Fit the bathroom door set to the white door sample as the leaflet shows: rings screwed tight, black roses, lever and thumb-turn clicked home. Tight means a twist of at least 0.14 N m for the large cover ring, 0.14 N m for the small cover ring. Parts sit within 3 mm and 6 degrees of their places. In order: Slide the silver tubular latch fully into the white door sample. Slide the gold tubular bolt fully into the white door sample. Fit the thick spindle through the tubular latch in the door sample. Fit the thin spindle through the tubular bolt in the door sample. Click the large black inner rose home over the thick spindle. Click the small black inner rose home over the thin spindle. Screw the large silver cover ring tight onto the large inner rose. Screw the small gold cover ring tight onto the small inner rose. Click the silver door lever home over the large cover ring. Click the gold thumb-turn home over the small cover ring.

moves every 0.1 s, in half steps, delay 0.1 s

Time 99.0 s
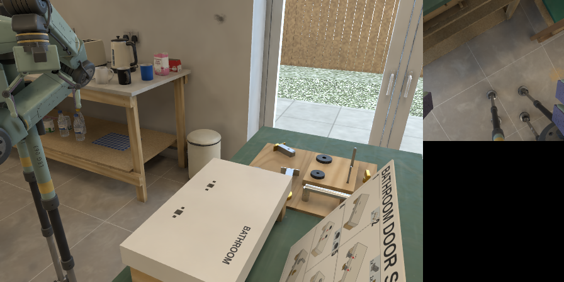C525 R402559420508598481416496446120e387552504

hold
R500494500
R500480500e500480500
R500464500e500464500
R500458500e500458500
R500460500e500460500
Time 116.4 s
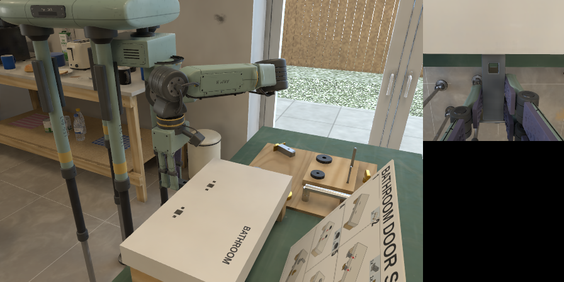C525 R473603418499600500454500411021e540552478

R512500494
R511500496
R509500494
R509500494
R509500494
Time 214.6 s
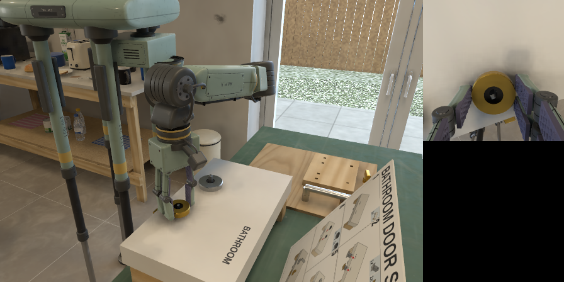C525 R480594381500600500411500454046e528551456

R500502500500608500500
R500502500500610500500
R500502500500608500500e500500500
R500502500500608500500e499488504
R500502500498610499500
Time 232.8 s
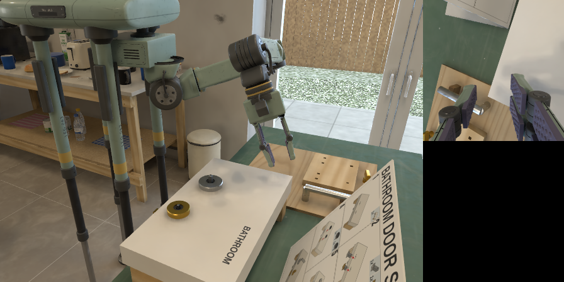C525 R540583415533591476406534501037e544545516

R545500526481436516500
R544502528482436514500
R546502529482434514500
R547506527482434514500
R544512525482438514500e502518517
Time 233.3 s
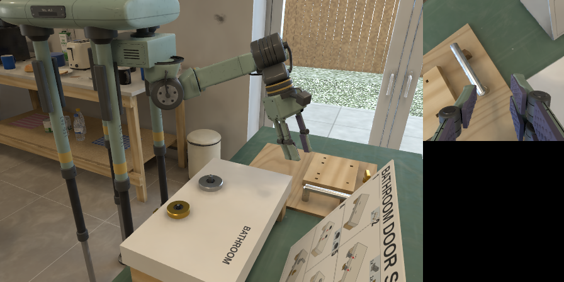C525 R552583422533592479418517445037e544546522

R538530523484446511500
R531552518488456509500
R522574514491468506500
R512582507493482502500
R505570504497492500500
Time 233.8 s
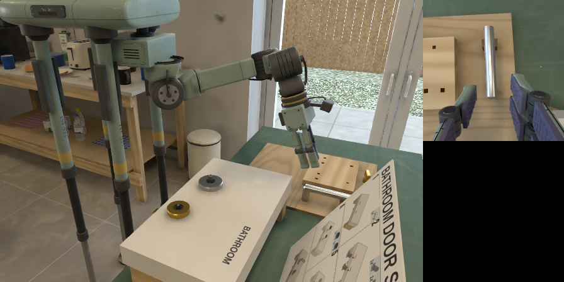C525 R561595427533593482451501413037e545554527

R502550501
R500524500500500500500
hold
hold
hold
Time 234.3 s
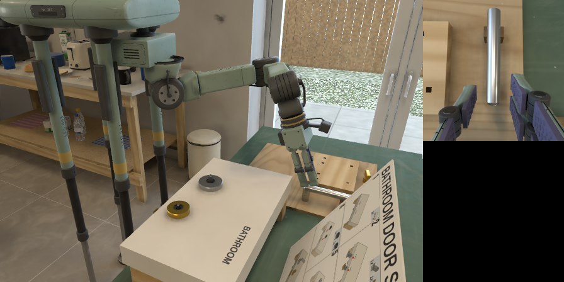C525 R562606428533593483455499411037e546559528

R500518500
R500534500501500498500
R500538500
R497532500
R499520502
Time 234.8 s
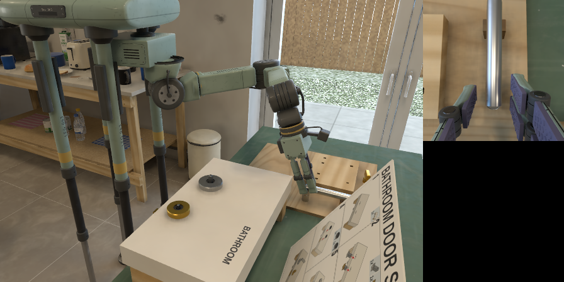C525 R562614428534593483455500411037e546563528

hold
R500500500
R500500500500500500470
hold
hold
hold
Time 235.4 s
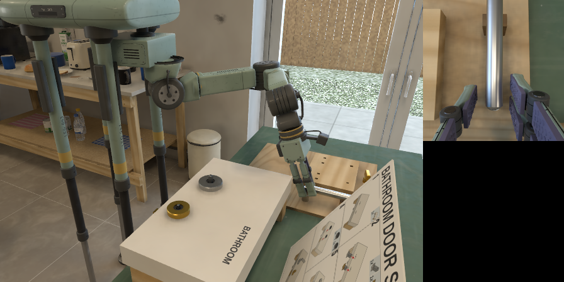C525 R562615428534593483455500411030e546563528

hold
hold
hold
hold
hold
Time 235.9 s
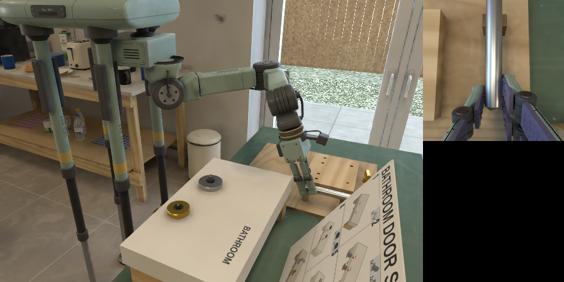C525 R562615428534593483455500411018e546563528

hold
R500478500
R500454500
R498428499
R498410499
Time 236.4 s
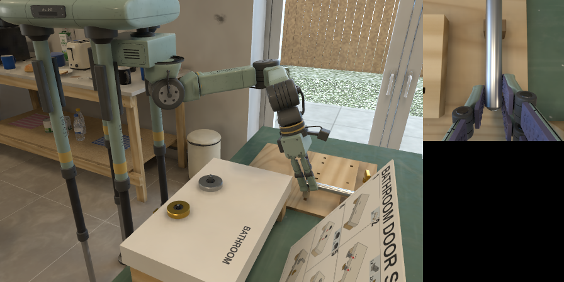C525 R562610428533593483455500411018e546561528

R494402498
R482400494498500499500e494458488
R464426488496500499500
R451450481494502498500
R453472483
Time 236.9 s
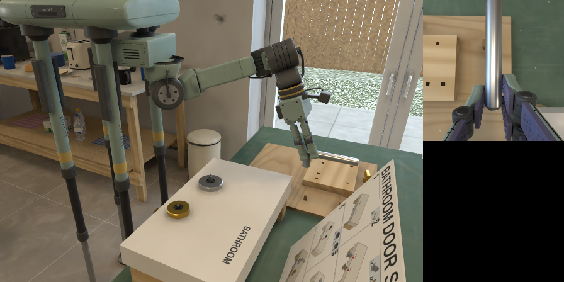C525 R556585426533592481455498411018e544548525

R456484485496500499500
R444490481494500501500
R425486474493502502500
R405482467493502502500
R393480463493502502500
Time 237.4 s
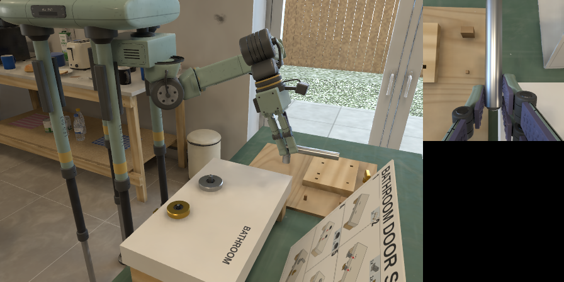C525 R542581421533591477454494412018e544545520

R387478461498502503500
R385478460500500503500
R389478462504498501500e476456408
R399482468508498499500e469458405
R414494471511498498500
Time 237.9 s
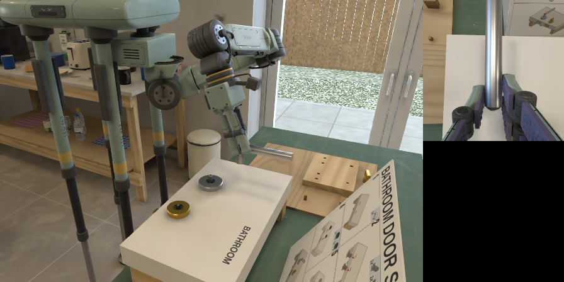C525 R509575410532592477454494411018e538532495

R437508478510500497500
R466524489506500499500
R484532495
R496522499500500500500
hold
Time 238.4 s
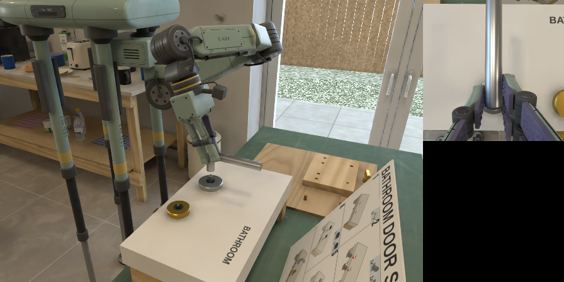C525 R497579406533593483455500411018e535530485

R500500500
hold
hold
R500506500498500499500
R500512500
R500514500
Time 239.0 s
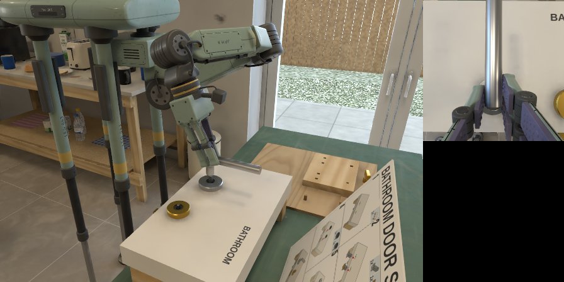C525 R497580406533593483455500411018e535530485

R500512500
R500510500
R500510500
R500510500
R500512500
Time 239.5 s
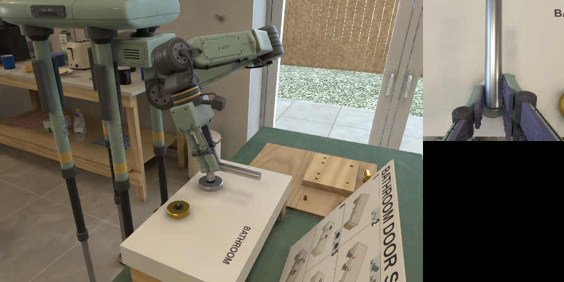C525 R497584406533593483455500411018e535532485

R500514500
R500514500
R501522498
R503528500500500500500
hold
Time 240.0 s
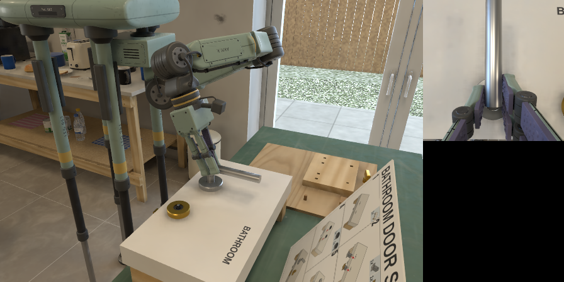C525 R497586406534592482455500411018e536532484

hold
hold
R501518498
R501512498
R500506500
R500500500
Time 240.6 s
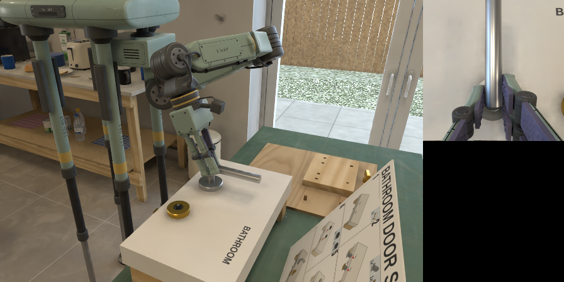C525 R497586406535592482454499411018e536532485

R500498500
hold
hold
R500500500502500501512
R500502500
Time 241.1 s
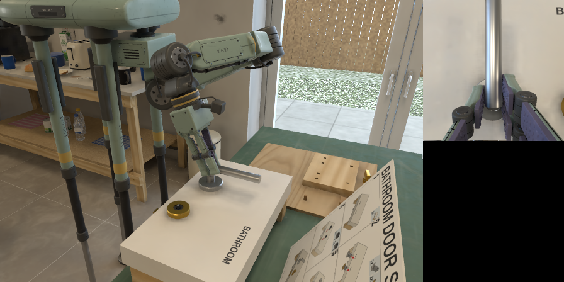C525 R497586406534592482454500411018e536532485

hold
hold
hold
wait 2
R500478500
R500454500
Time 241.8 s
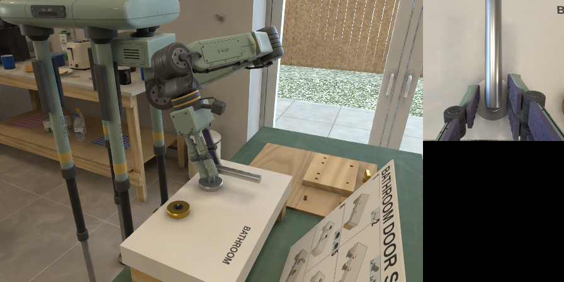C525 R497586406534593483454500411030e535531485

R503440502e494484505
R512440504500502500500
R532462511501508498500
R553490519502516497500
R579514528504524495500
